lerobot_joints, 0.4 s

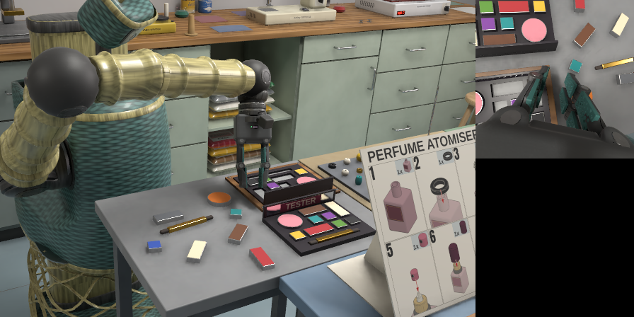R joints 129 4 91 116 108 97 135, 453 189 59, 41 -20 -89, -45 -89 0, 32. Torso joints 267. Camera 1392 -482 641, -76 50 -42, 54 84 5
{"j1.pos": 129.4, "j2.pos": 4.3, "j3.pos": 91.2, "j4.pos": 115.6, "j5.pos": 108.2, "j6.pos": 96.8, "j7.pos": 135.1, "grip.pos": 28, "t1.pos": 266.9}

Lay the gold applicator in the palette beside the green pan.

{"j1.pos": 135.2, "j2.pos": 8.2, "j3.pos": 84.4, "j4.pos": 117.1, "j5.pos": 116.1, "j6.pos": 95.4, "j7.pos": 145.8, "grip.pos": 31, "t1.pos": 266.7}
